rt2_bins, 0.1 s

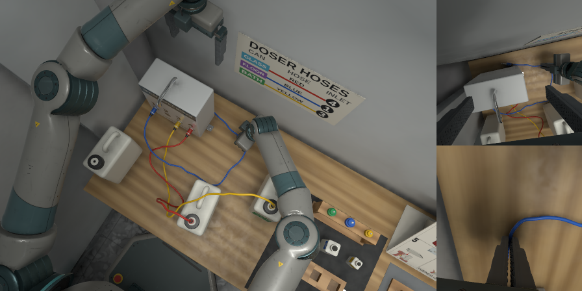R 735 56 825, 3 26 -97, -100 8 0, 5. L 753 241 1263, 0 0 -100, 0 -100 0, 128. Camera 422 -56 2000, 20 13 -97, 57 -82 0

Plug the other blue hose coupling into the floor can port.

0 130 116 126 128 128 129 254 128 128 128 128 128 128 0
